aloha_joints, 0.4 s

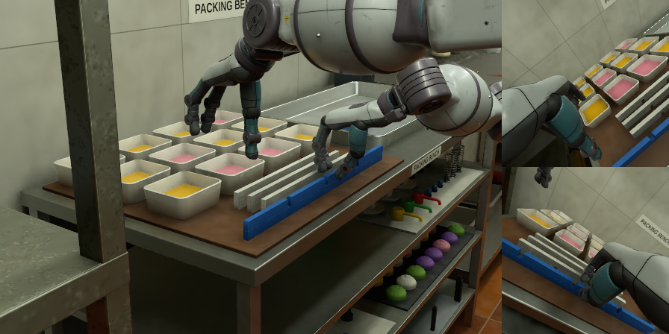R joints 51 -1 -75 102 -10 -100 73, 549 273 60, 26 -1 -97, 97 0 26, 16, tips 22 40 153, 30 76 154, 6 77 154. L joints 31 87 -30 107 75 -39 12, 622 535 177, 13 -1 -99, -97 19 -13, 111, tips 21 8 153, 30 -123 155, 5 -124 154. Torso joints 558. Base. Camera -26 1367 479, 55 -77 -32, -81 -58 0
[0.539, 1.512, -0.524, 1.866, 1.313, -0.684, 0.215, 0.93, 0.021, 0.008, 0.153, 0.030, -0.123, 0.155, 0.005, -0.124, 0.154, 0.891, -0.014, -1.310, 1.784, -0.179, -1.753, 1.271, 0.14, 0.022, 0.040, 0.153, 0.030, 0.076, 0.154, 0.006, 0.077, 0.154, 0.558, 0.000, 0.000, 0.000]

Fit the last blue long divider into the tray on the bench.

[0.540, 1.511, -0.522, 1.865, 1.315, -0.684, 0.214, 0.93, 0.021, 0.008, 0.153, 0.030, -0.123, 0.155, 0.005, -0.124, 0.154, 0.873, -0.010, -1.326, 1.784, -0.196, -1.747, 1.285, 0.14, 0.021, 0.040, 0.153, 0.030, 0.075, 0.154, 0.006, 0.077, 0.154, 0.558, 0.000, 0.000, 0.000]
